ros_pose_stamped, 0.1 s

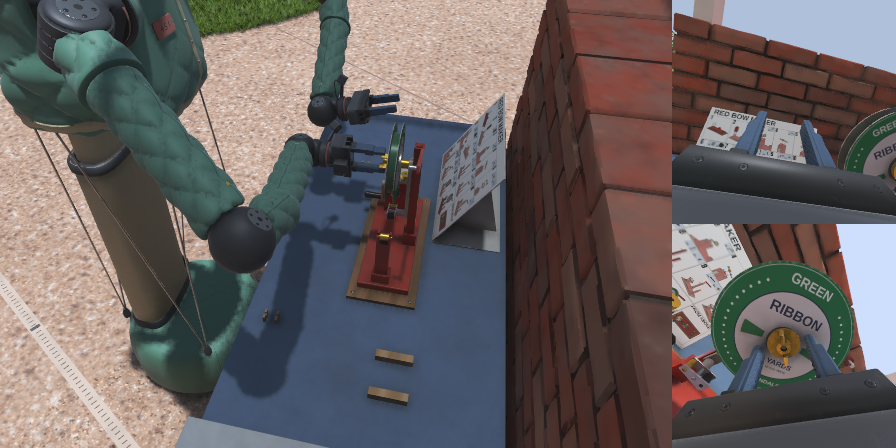R 677 -47 299, 100 0 2, -2 -20 98, 56. L 677 167 334, 97 0 26, 0 -100 1, 47. Base. Camera 800 -1126 1131, -15 70 -70, 98 22 0
right_pose: {position: {x: 0.6772, y: -0.0466, z: 0.2992}, orientation: {x: 0.541, y: 0.444, z: 0.553, w: 0.453}}
right_gripper: {position: 0.0558}
left_pose: {position: {x: 0.6768, y: 0.1671, z: 0.3336}, orientation: {x: 0.609, y: 0.001, z: 0.793, w: 0.003}}
left_gripper: {position: 0.0467}
base: {forward: 0.0000, left: 0.0000, turn_left: 0.000}

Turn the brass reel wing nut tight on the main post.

right_pose: {position: {x: 0.6772, y: -0.0470, z: 0.2986}, orientation: {x: 0.532, y: 0.458, z: 0.539, w: 0.466}}
right_gripper: {position: 0.0563}
left_pose: {position: {x: 0.6769, y: 0.1676, z: 0.3332}, orientation: {x: 0.609, y: 0.001, z: 0.793, w: 0.002}}
